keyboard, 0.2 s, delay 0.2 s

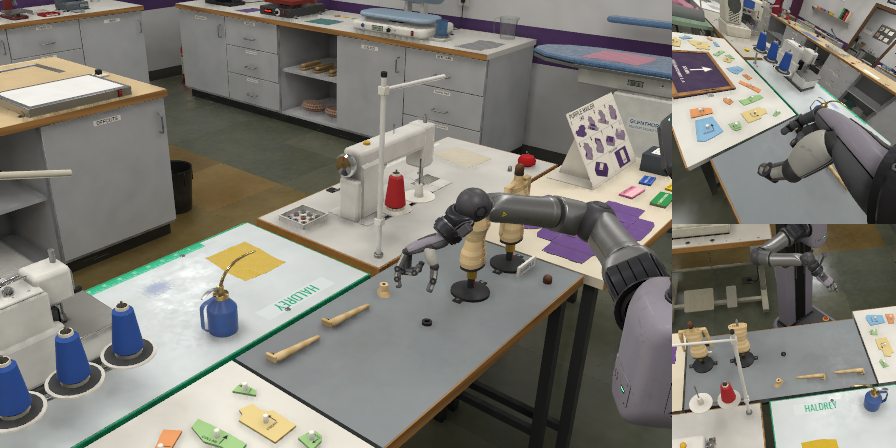R 160 735 1250, -12 90 -42, -96 1 29, 33, tips 13 8 104, 13 71 106, 5 37 63, -8 34 56. Base. Camera 1795, 0 43 90, 100 0 0

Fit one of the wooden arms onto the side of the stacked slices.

> a1 f1 B 48 -3 5.1
